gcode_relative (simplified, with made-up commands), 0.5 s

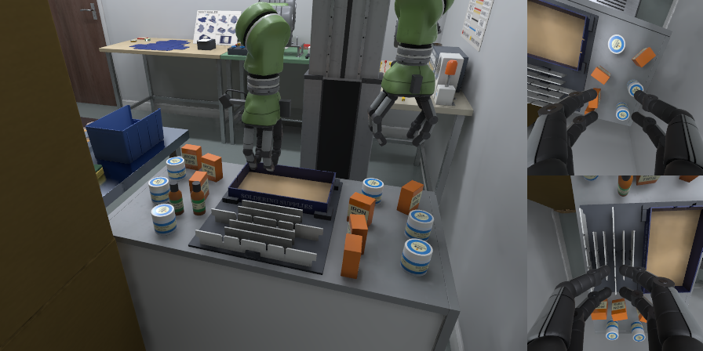R 605 -85 182, 0 0 -100, -100 0 0, 12, tips 18 -14 146, 18 14 146, -18 14 147, -18 -13 147. L 500 173 227, 0 0 -100, -27 96 0, 52, tips 18 34 146, 18 -34 146, -18 -34 146, -18 34 147. Base. Camera 1230 110 522, -83 -26 -50, -30 96 -1

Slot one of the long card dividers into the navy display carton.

T1 G91 G1 X0.3 Y0.2 Z-54.5 A0.0 B0.0 C0.0 S12.0
T2 G91 G1 X0.4 Y-0.2 Z-54.2 A0.0 B0.0 C0.0 S52.0
